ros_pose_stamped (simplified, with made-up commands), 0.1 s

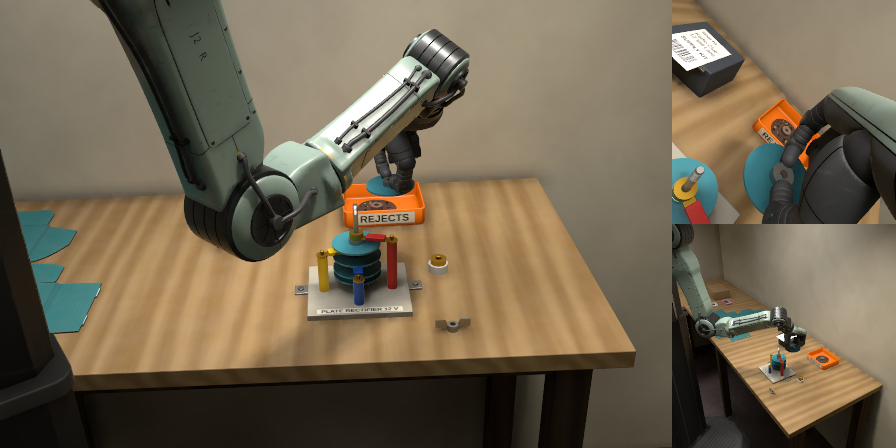R 517 224 1008, 2 3 -100, 30 95 3, 7, tips 22 37 129, 26 72 131, 8 54 76, -13 52 68. Base. Camera -135 -673 1528, 46 76 -47, 84 -54 -5
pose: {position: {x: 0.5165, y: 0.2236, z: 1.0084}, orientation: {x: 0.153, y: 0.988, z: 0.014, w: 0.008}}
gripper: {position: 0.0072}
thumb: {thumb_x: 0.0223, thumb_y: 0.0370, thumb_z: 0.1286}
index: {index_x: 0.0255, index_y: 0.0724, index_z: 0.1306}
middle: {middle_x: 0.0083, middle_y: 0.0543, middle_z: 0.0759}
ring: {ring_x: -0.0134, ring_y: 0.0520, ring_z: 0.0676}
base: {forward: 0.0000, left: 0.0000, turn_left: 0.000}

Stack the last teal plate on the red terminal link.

pose: {position: {x: 0.4698, y: 0.2177, z: 1.0243}, orientation: {x: 0.109, y: 0.994, z: 0.005, w: 0.000}}
gripper: {position: 0.0000}
thumb: {thumb_x: 0.0242, thumb_y: 0.0523, thumb_z: 0.1218}
index: {index_x: 0.0272, index_y: 0.0575, index_z: 0.1223}
middle: {middle_x: 0.0083, middle_y: 0.0535, middle_z: 0.0764}
ring: {ring_x: -0.0134, ring_y: 0.0521, ring_z: 0.0676}
base: {forward: -0.0001, left: 0.0000, turn_left: 0.000}
